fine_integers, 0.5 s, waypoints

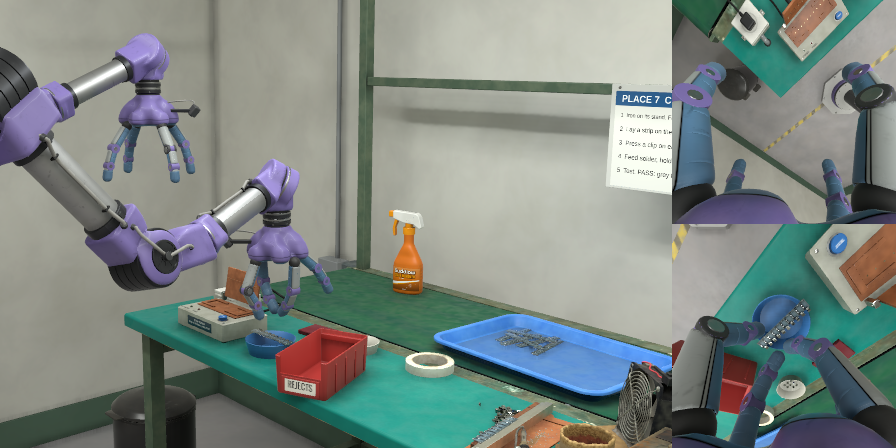R 648 -406 100, 2 -1 -100, 92 -39 2, 170, tips 0 -49 179, 13 0 179, 0 140 161, -12 0 179. L 738 -8 358, 0 0 -100, -39 -92 0, 195, tips 0 110 179, 110 0 179, 0 -110 179, -110 0 179. Camera -902 -1277 616, 89 42 -19, 43 -90 1
64756,-40591,9955,26072,17239,185,16974,0,-4936,17917,1253,-9,17911,-1,13998,16051,-1205,17,17886,73757,-847,35826,-30773,6224,-17,19540,0,10979,17881,10987,-2,17877,-2,-10986,17877,-10987,2,17877

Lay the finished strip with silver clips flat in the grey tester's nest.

66324,-40324,4219,26196,17268,82,16971,0,-4951,17919,1241,-16,17911,-1,14059,16084,-1160,44,17868,73747,-850,35824,-30784,6227,-11,19540,0,10979,17881,10987,-2,17877,-2,-10987,17877,-10987,2,17877
